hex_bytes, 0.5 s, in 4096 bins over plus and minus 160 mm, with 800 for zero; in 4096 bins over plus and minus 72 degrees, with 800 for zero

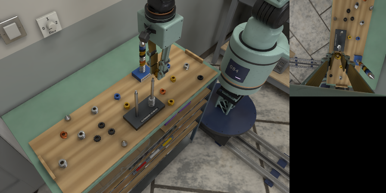R 51 611 581, 2 100 1, -67 1 74, 28. Camera 858, 0 80 60, 100 0 0

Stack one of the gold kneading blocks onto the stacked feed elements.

8A484980C8008037DCE1F
